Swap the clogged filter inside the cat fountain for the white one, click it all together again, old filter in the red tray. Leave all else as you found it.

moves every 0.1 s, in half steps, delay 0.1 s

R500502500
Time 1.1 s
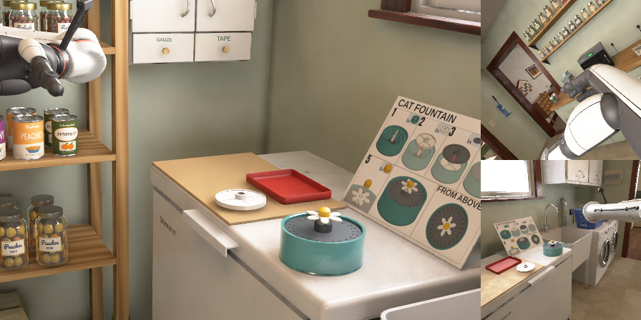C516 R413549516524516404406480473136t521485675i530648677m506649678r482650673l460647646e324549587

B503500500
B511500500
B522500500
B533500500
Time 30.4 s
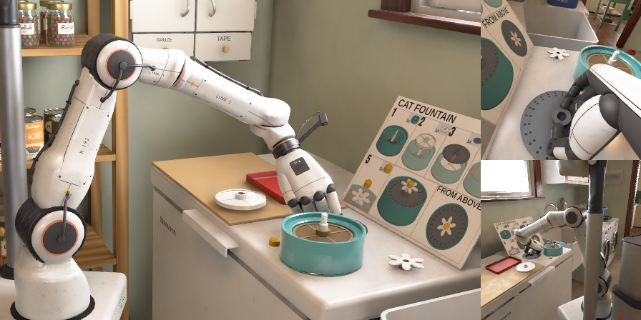C516 R561647628543590508520500402017t524539654i525591657m509564589r485561579l469560572e440555604

Rt500498500i500502500
Rt500498500i500502500
Rt499496501i499504500
Rt499495500i499504500
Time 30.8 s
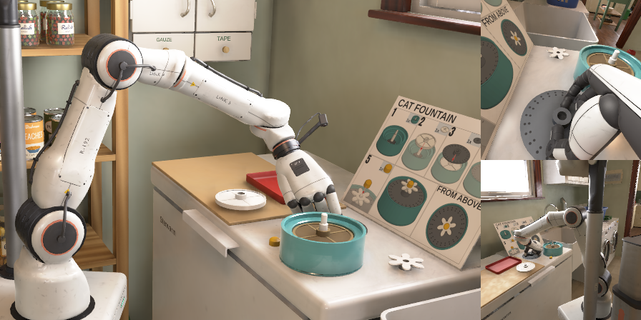C516 R560648628543590508520500402020t524537654i524593656m509564589r485561579l469560572e440555604

Ri499504500
R500498500t499496500r501500500l499500500
R500484500
R500464497t500501500i500501500m500499504r501499502l500499502
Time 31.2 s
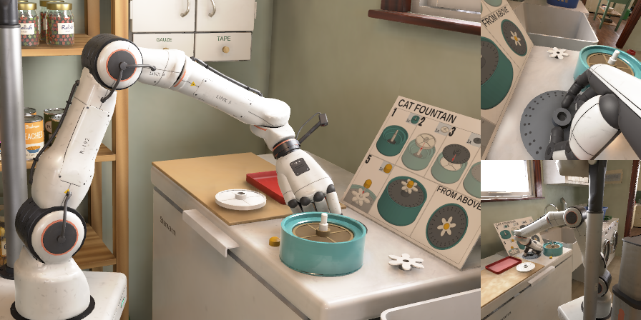C516 R560647628543590508520500402027t523532654i524597656m509564589r486561579l468560572e440555604

R494440486499498501500t500503500m500498509r500500505l501497507
R489428471499496504500t500505500i500497500m500498516r499496514l502496512
R481424450500494506500t500503500i500499500m500499512l502497510
R476434432500494506500t501505499i501496499m500500505r500498506l501499504
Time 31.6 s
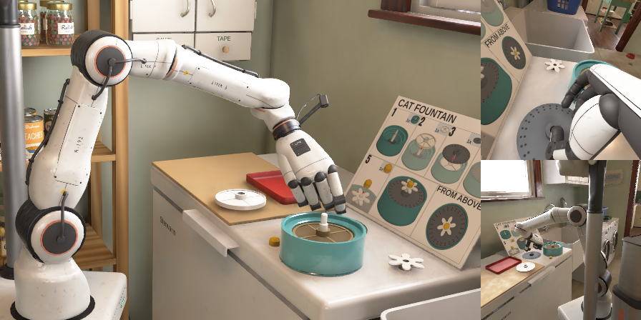C516 R559634624541591509522500402022t523535654i524596656m509561602r486558589l469556581e435553601

R470444418497492506500t500501500i500500501m500501502r500500502l501500501
R467454412497492506500t500502499i500497499m500500499r500500499l500500499
R467462406497494506500t500500501i500500501m500500501r500500501l500500501
R467474406497494506500t500501500i500498499
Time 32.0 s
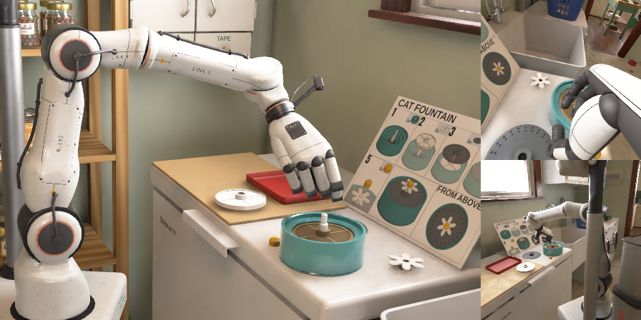C516 R552622606536593511528500404019t524538654i524594656m509562605r486557593l470556584e422550592

R468486405497494506500t501505499i501495498m500500497r500500498l501501498
R470498406497494506500t501501500i499500500m500500501r500500501l501500500
R481516433497496506500t500500501i499502501
R491526459497498503500
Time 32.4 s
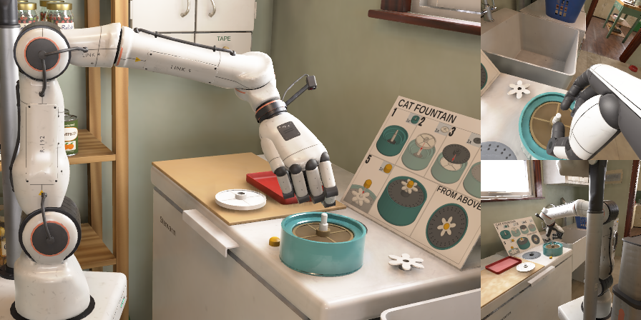C516 R546620586532594512533501406015t524540654i524592656m509561604r486557593l470556583e411549586

R498520485i500501500
R498510496
hold
hold
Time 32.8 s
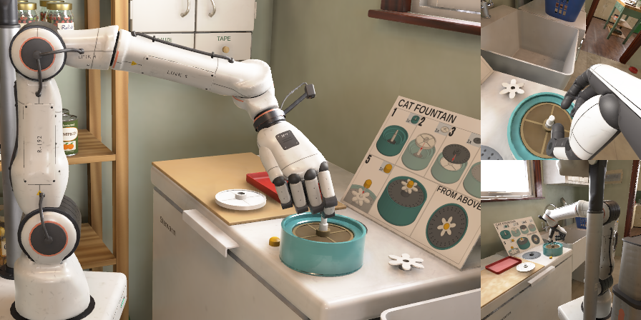C516 R545623583531594511534500406018t524539655i524595656m509561606r486557594l470555584e409549586

R510518504
R516532507
R516544507
R512544505
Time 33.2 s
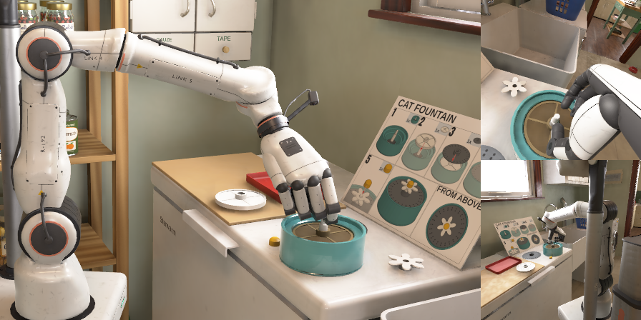C516 R547627584531595511533500406018t524539655i524595656m509561606r486557594l470555584e412549587

R507540504500500500500
R503530500t500503500i500498501
R500518500t500505500i500496501
R499510499i500495500
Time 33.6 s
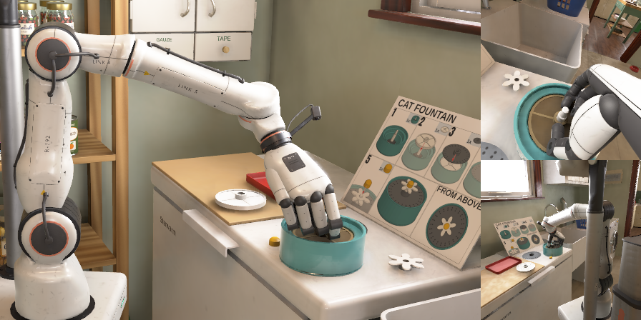C516 R549635584531595511533500406016t524540655i524594657m509561606r486557594l470555584e416549588

Rt500498500i501494500
Ri501494500
Ri501495500
Rt500501499i500499499m500500499
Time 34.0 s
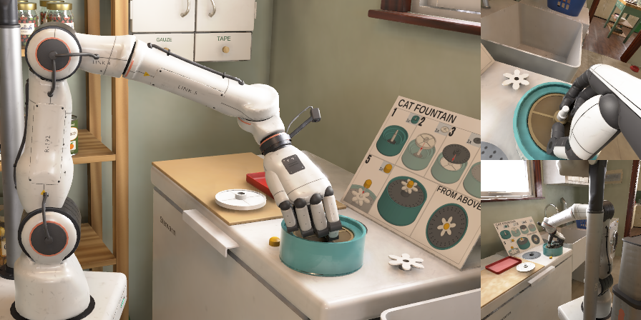C516 R549635584531595511533500406013t524540655i525587657m509561606r486557594l470555584e416549588

R500500500t500504499i500498498m500500497r500500498l500500498
R500486500t501507498i501496497m500499495r500500496l501500496
R500468500t501505499i501496498r500500496
R499456501i500497499m500500495r500500496l501501496
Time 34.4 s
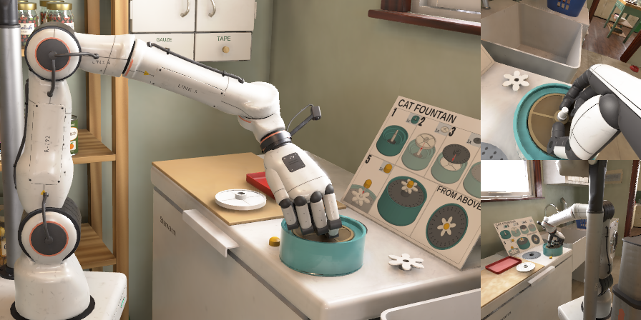C516 R549633584531595511533500406010t524542654i525587656m509561602r486557591l470556582e415549588

R499452501t500501500i500499500m500500495r500500496l501501496
R500450500r500500496
R500452506m500501497r500501496l500501497
R497460533500498500500t500503499i500498499m500501497
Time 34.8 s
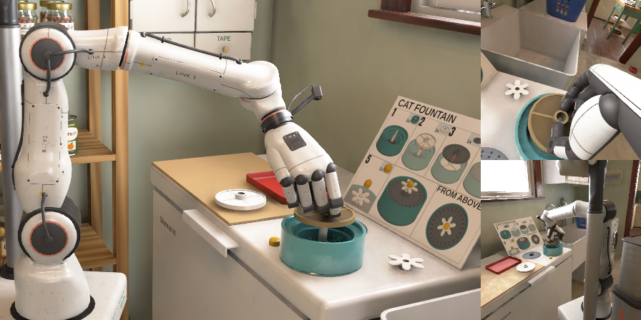C516 R549622585531595511533500406011t524541655i525587657m509561597r486557586l470557577e413549587

R492470564500496500500i500497498m500501497r499501497l500501498
R490486587500496500500t501504498m500501496r499501497l500501498
R489498599500496500500t501504498i501496498l500501498
R489508602500496500500t501505498m500501497r500502497l500501498
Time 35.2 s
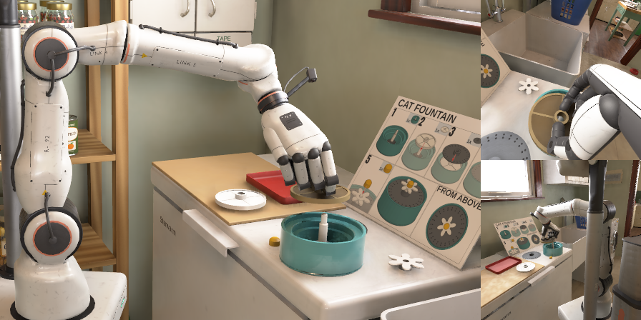C516 R547616599531594511535499406011t524542654i525587656m509562592r486558583l469558575e413549587

R489512602501494501500m500501498l500501498
R488514604t501506498i501494498m500501498r500502498
R488516601501496501500r499502499
R489518602501494501500
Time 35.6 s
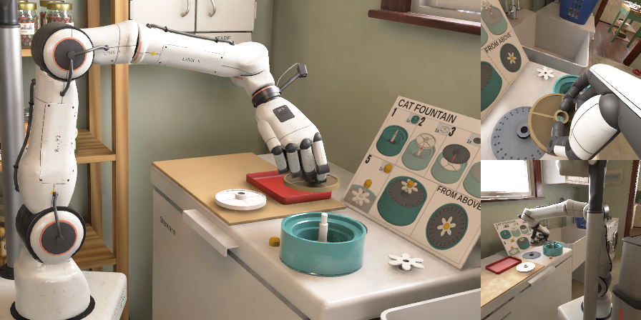C516 R544618622530595511537499407011t524542654i525586656m509564590r486560580l469559572e419549591

R491520601501494501500
R489522602503494500500
R489524599503494500500
R489524599
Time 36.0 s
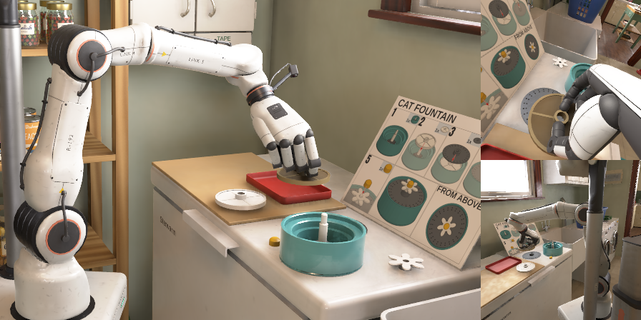C516 R542622644530595512541499409011t524542654i525586656m509564589r485561580l469559572e425551598

R489526599501494501500
R489530599
R489532597503494500500
R489538594503494500500
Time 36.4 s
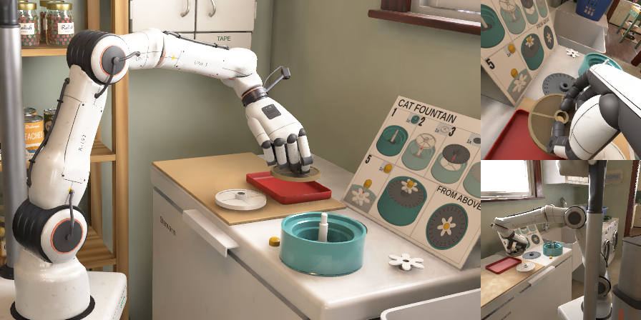C516 R540628666529595513543499410011t524542654i525586656m509564589r485561580l469559572e432554609

R489540585503494500500
R494540562
R496534537
R499520513
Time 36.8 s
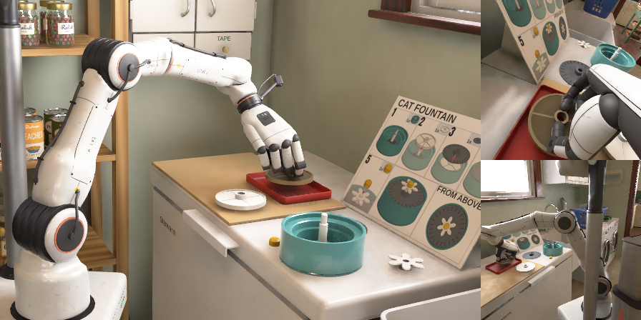C516 R538636682529595514546499411011t524542654i525586656m509564589r485561580l469559572e437559620

hold
R500502497
Rt500504499i500496499
Rt500502500i500498500m500500501r500500501l501499501
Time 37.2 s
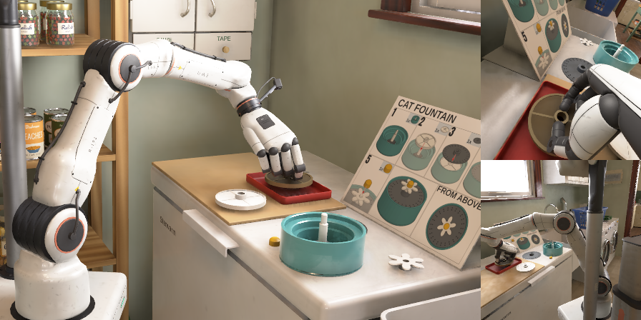C516 R538637683529595515546500411011t524542654i525586656m509564589r485561580l469559572e437560621

R500512497500498500500m500499503r500499502l501499502
R499526499m500499504r500499503l501499503
R499532499m500499504
R499528499m500500502
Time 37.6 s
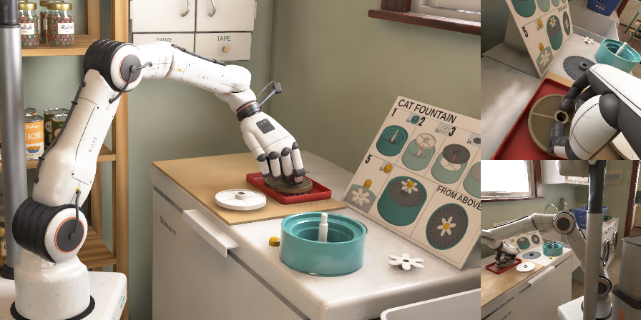C516 R538641683529595515547500412012t524542655i525587657m509563593r486560582l469558575e438560621

R500520497t500501500i500499500m500500499r500500499l500500499
R500510497t500499500i500501500m500500497
Rt500498500i500502500
Rt500498500i500503500
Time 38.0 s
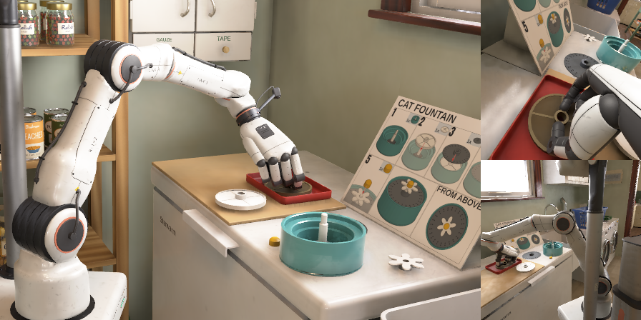C516 R538643683529594515547500412012t524542654i525587656m509563592r486560582l469558574e438560621

Rt499497501i499504501
Rt499494501i499508501m500500502r500500501l501500501
Ri499509501m500499508r500497504l500500504
Rt499494501i499509501m500500509r500496505l500500505
R499504499t499496502m500500509r500496505l500500505
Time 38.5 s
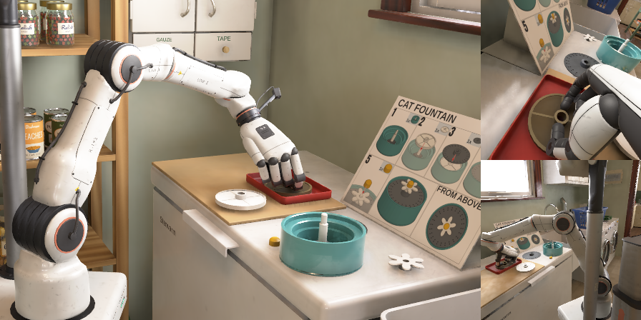C516 R538644683529595515547500412017t524538653i525592655m509562594r486559583l469558576e438560621

R499488499t499496502i499505502m500500507r500500503
R496468496t499500502i499502502r500501507l502497506
R480446481500502500500t500504499i500498499r500502505l501498504
R458438463t501508498i501494498m500500498r500501501l501499500
